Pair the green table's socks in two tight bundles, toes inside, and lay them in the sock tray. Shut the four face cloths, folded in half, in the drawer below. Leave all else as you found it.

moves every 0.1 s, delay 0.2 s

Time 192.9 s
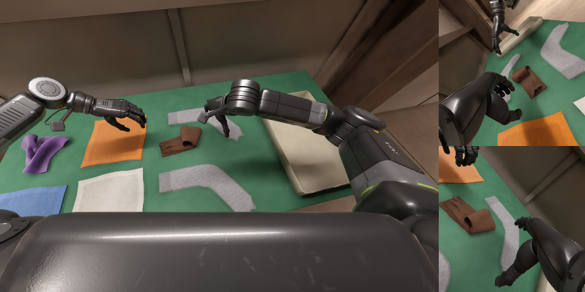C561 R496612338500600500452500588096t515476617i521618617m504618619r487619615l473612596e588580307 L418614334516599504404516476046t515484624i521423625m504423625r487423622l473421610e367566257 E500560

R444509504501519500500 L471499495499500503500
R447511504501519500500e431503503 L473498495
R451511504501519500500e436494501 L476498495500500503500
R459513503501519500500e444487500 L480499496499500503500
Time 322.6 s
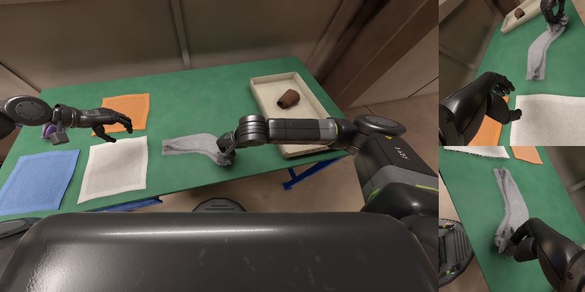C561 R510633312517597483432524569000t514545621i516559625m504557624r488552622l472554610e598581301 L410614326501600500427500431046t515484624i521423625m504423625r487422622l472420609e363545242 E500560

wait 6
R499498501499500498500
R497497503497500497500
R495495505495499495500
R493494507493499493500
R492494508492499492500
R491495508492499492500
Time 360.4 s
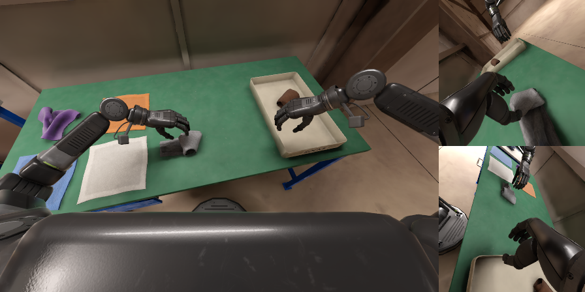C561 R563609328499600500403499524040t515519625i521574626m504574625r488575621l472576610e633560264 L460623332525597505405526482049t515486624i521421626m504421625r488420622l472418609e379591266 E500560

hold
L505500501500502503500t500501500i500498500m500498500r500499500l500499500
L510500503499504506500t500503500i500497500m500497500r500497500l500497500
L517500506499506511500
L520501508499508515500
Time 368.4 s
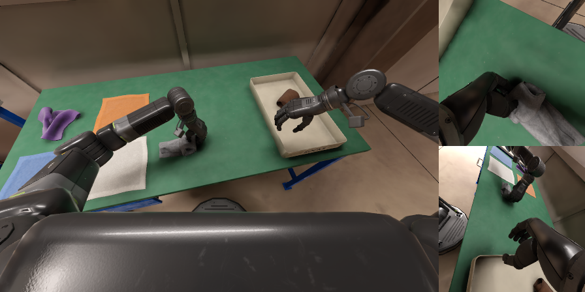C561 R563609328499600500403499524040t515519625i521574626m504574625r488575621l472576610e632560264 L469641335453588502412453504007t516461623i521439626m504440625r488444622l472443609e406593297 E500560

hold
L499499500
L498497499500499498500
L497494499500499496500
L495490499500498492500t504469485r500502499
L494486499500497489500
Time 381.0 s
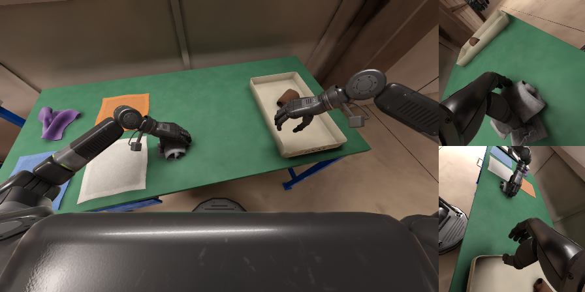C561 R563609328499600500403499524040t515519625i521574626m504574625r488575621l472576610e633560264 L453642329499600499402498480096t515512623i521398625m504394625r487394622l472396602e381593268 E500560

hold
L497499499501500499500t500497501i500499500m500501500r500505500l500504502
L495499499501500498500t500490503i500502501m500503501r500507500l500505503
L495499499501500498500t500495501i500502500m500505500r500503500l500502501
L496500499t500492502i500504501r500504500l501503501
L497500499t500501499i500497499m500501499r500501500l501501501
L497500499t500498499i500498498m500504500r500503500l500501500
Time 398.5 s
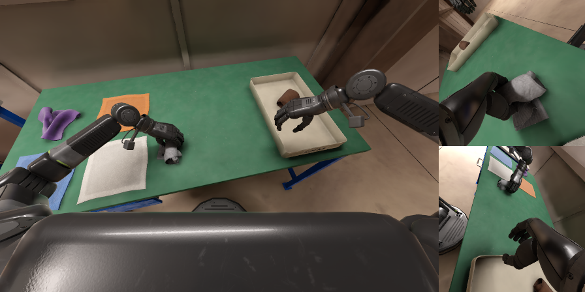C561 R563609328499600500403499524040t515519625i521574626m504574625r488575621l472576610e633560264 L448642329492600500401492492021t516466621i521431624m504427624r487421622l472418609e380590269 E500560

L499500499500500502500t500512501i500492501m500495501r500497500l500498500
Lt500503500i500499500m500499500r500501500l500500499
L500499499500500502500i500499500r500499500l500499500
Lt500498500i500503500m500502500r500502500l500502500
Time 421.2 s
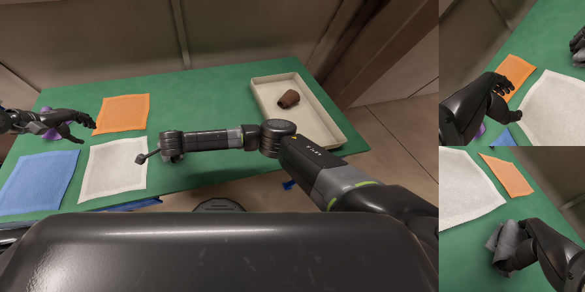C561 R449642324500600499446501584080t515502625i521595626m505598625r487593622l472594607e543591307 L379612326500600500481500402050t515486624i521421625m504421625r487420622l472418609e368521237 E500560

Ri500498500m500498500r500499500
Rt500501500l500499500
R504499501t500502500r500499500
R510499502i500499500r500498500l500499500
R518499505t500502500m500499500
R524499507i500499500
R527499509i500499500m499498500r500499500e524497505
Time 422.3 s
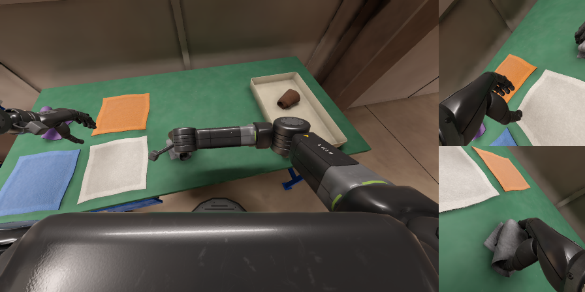C561 R460642327500600500446500584074t515505625i521592626m504594625r487591622l473592608e553590309 L379611326500600500481500402050t515486624i521421625m504421625r487420622l472418609e368521237 E500560

R529499508i500497500m500497500r500496500l500497501e526496500
R529499508l500497501
R529499509r500497500l500497500
R529499509m500498500r500498500
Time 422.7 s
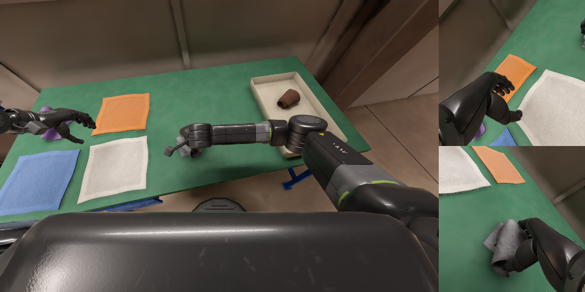C561 R470641330500600500446500584071t515506624i521591626m504593625r487588622l473590609e564589309 L379611326500600500481500402050t515486624i521421625m504421625r487420622l472418609e368521237 E500560

R529499509i500499500r500498500
R529499508
R529498509l500499500
R529499509i500499500r500499500e525492496
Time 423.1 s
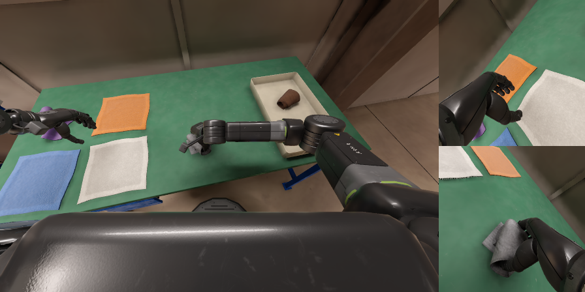C561 R481642334500600500445500584069t516506624i521589626m504590625r487585622l473587609e574588308 L379612326500600500481500402050t515486624i521421625m504421625r487420622l472418609e368521237 E500560

R529499509e524491496
R525499507e521492496
R520499506r500499500e516495496
R512499504e509497498
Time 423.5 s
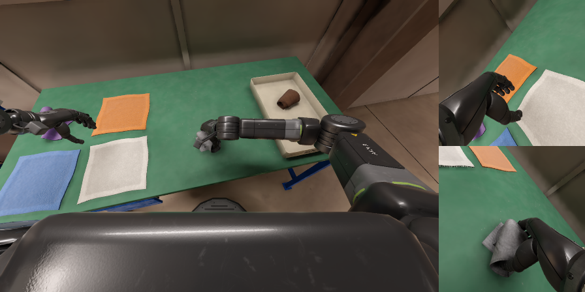C561 R492642337500600500446500584068t515506624i521589626m504590625r487585622l473586609e584585306 L379612326500600500481500402050t515486624i521421625m504421625r487420622l472418609e368521237 E500560

Re504499499
R502499500
hold
hold
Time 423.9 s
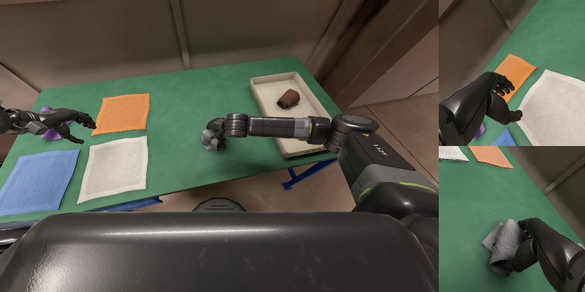C561 R497641339500600500445500584068t515506624i521589626m504590625r487584622l473586609e588584305 L379611326500600500481500402050t515486624i521421625m504421625r487420622l472418609e367521237 E500560

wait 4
R500500499501500499500
R500500499503500497500
R499500498504500494500
R498499498505501491500
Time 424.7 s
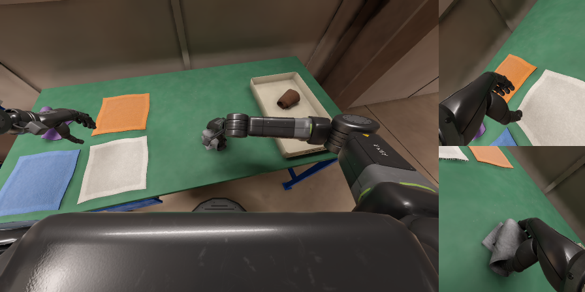C561 R497641339501600500446500584068t515506624i521589626m504590625r487584622l473586609e588584305 L379612326500600500481500402050t515486624i521421625m504421625r487420622l473418609e367521237 E500560

R497499498506500490500
R498499498507500490500
R499499499507500491500
R499499499506500491500
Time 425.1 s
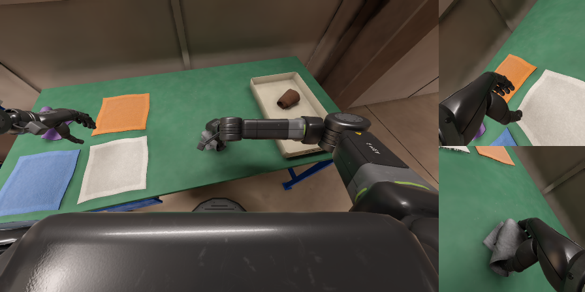C561 R496641338511599506446501584068t515506624i521589626m504590625r487584622l473586609e584584307 L379612326500600500481500402050t515486624i521421625m504421625r487420622l472418609e367521237 E500560

R498500498506500490500
R498500498506500490500
R498500498506500490500e480497507
R499499498506500490500
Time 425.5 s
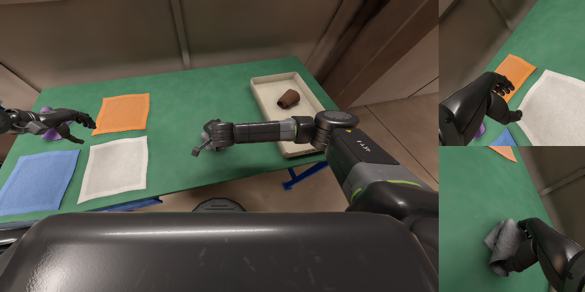C561 R496641338523596514446500584068t515506624i521589626m504590625r487584622l473586609e578584309 L379611326500600500481500402050t515486624i521421625m504421625r487420622l472418609e368521237 E500560

R498499498507500490500
R498499498507500490500
R498500498506500491500
R498500498506500491500
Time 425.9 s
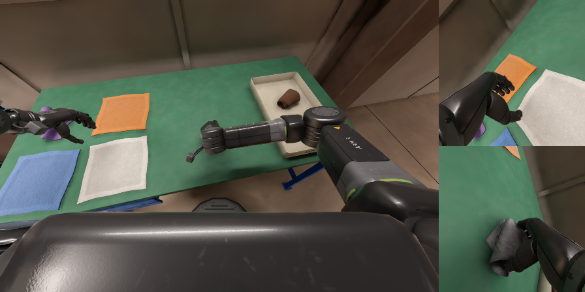C561 R496641338535591522446501584068t515506624i521589626m504590625r487584622l473586609e571583311 L379611326500600500481500402050t515486624i521421625m504421625r487420622l472418609e368521237 E500560

R499500498506500491500
R498500498506500490500
R498500498506500490500
R498500498506500490500
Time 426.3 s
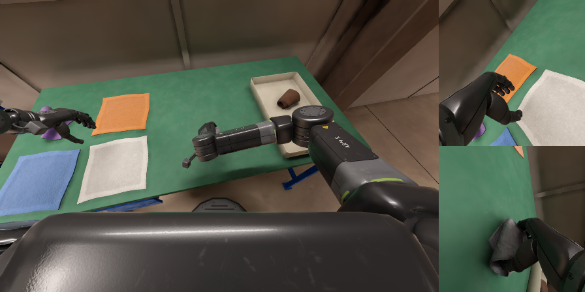C561 R495641337546584529446500584068t515506624i521589626m504590625r487584622l473586609e564583312 L379611326500600500481500402050t515486624i521421625m504421625r487420622l472418609e368521237 E500560

R499500498507500490500
R499500498506500491500
R498500498506500491500
R498499499506500491500
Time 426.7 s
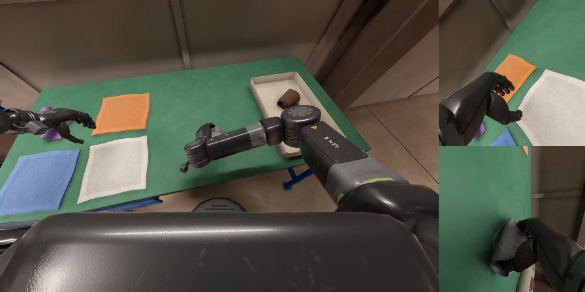C561 R495641337557574535446501584068t515506624i521589626m504590625r487584622l473586609e557584312 L379611326500600500481500402050t515486624i521421625m504421625r487420622l472418609e368521237 E500560

R499500498505499492500e486506495
R499499499504500494500
hold
R501499500501500499500e497504498
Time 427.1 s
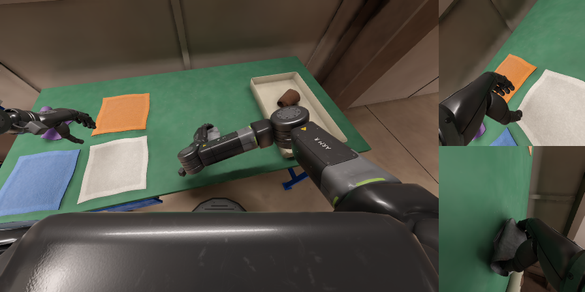C561 R494641337565564541446500584068t515506624i521589626m504590625r487584622l473586609e551585311 L379611326500600500481500402050t515486624i521421625m504421625r487420622l472418609e368521237 E500560

hold
hold
hold
hold
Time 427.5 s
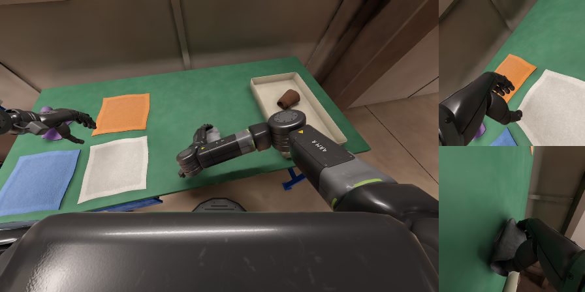C561 R494641337566562542446501584068t515506624i521589626m504590625r487584622l473586609e550587310 L379612326500600500481500402050t515486624i521421625m504421625r487420622l472418609e368521237 E500560

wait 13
Rt500499500i500501500r500501500l500501500
Rt500495500i500504500m500504500r500507500l500506499
Rt500490500i500509500m500508500r500513500l500511497
Rt500490500i500509500m500509500r500513500l500511496
Rr500509500l500507497
hold
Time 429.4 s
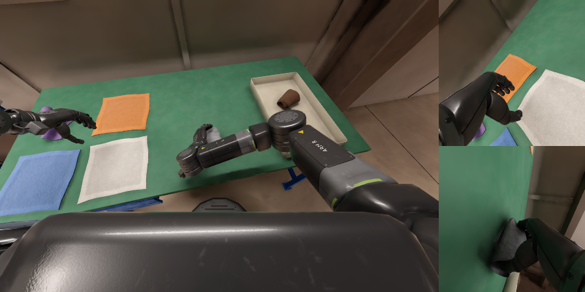C561 R494641337566562542446500584078t515501625i521594626m504594625r487591622l473592608e550587310 L379612326500600500481500402050t515486624i521421625m504421625r487420622l472418609e368521237 E500560

Rt500495499i500504499m500504500r500505500l500504498
Rt500490497i500509497m500509499r500509498l499508496
Rt500488496m500509499r500509498l500506496
Rt500490496i500505498l500504497
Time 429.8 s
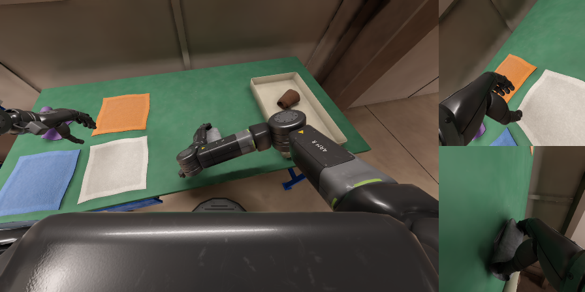C561 R494641337566562542446500584091t515494624i521600625m504600625r487601622l472600605e550587310 L379612326500600500481500402050t515486624i521421625m504421625r487420622l472418609e368521237 E500560

hold
Rt499500500l500502499
Rt501497498i500506497m500506496r500506496l499508494
Rt500493495i500510493m500510493r500507495l499512491
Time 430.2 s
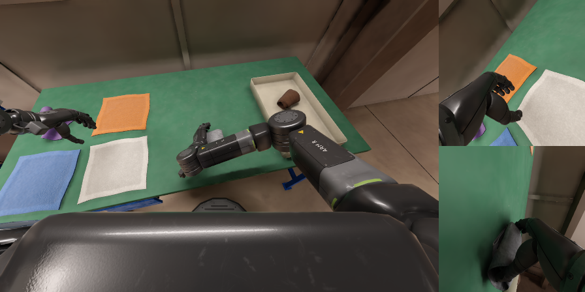C561 R494641337566562542446500584096t516482620i521608623m504609624r487610620l473604602e550587310 L379612326500600500481500402050t515486624i521421625m504421625r487420622l472418609e368521237 E500560

Rt499493495i500509494r500508495
Rt499496497r500505497
hold
hold
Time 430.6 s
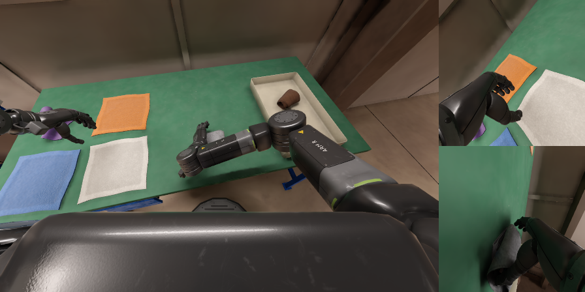C561 R494641337566562542446500584096t516476616i521617617m503618618r487617615l472613596e550587310 L379612326500600500481500402050t515486624i521421625m504421625r487420622l472418609e368521237 E500560

Rt500493495i500506495m501506495r500507495l499506494
Rt500492495i500508494m501508494r500508494l498507493
Rl498506494
Rt500498498m500503498l499503497
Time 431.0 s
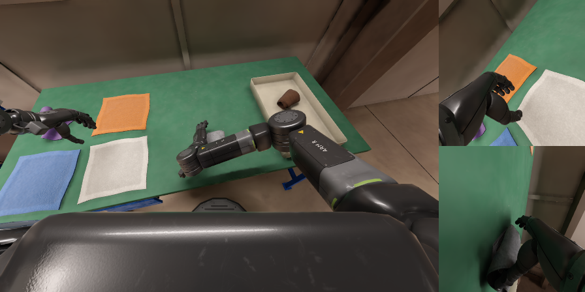C561 R494641337566562542446500584096t515470613i521622613m504622614r487623611l471618591e550587310 L379612326500600500481500402050t515486624i521421625m504421625r487420622l472418609e368521237 E500560

hold
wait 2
R500492499499500502500
R499484499497500505500
R499473499495500508500
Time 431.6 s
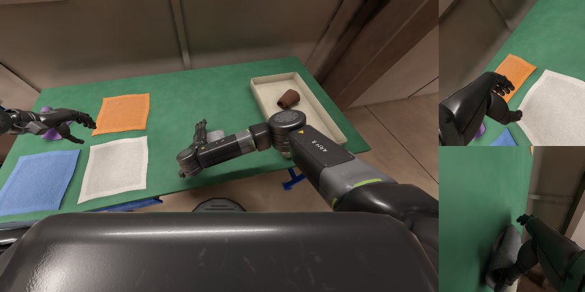C561 R494641337566562542446500584096t515467610i521626610m504627611r487627608l470622587e550587310 L379612326500600500481500402050t515486624i521421625m504421625r487420622l472418609e368521237 E500560

R500468499494500510500
R501468500493499511500
R502474500492497510500
R504481500490493509500e525488505
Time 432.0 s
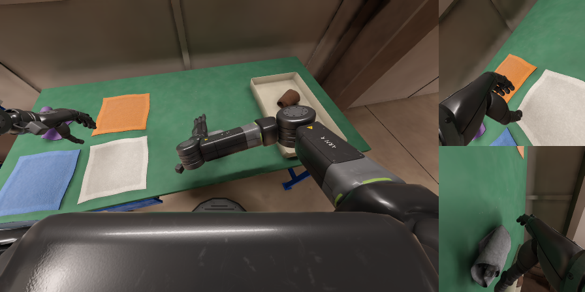C561 R493631336559571538446500584096t515467610i521626610m504627611r487627608l470622587e554584312 L379612326500600500481500402050t515486624i521421625m504421625r487420622l472418609e368521237 E500560

R505484500489489508500
R507487501489487508500
R509488501489486508500
R511489501489485508500
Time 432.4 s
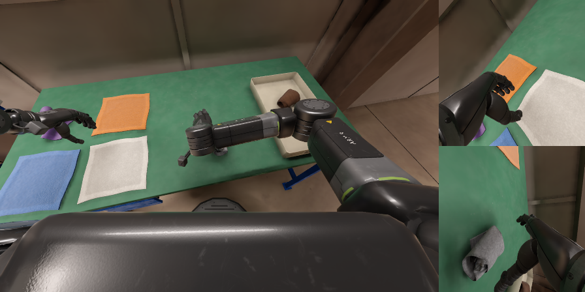C561 R494624336546582533437504578096t515467610i521626610m504627611r487627608l470622587e564579314 L379612326500600500481500402050t515486624i521421625m504421625r487420622l472418609e368521237 E500560

R512489501489485508500
R512490502489486508500
R513491502489486508500
R514492502488486508500
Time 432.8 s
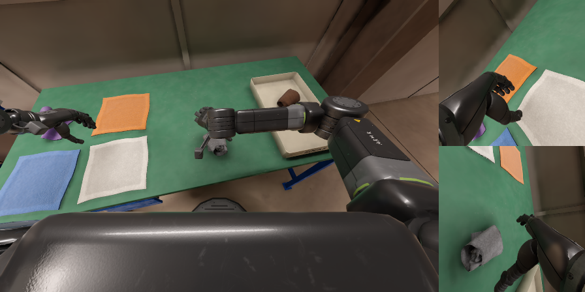C561 R497621336531591529423507563096t515467610i521626610m504627611r487627608l470622587e578576312 L379611326500600500481500402050t515486624i521421625m504421625r487420622l472418609e368521237 E500560

R514492502488486508500
R514493503489486507500
R514495503489486508500
R514496504489486508500
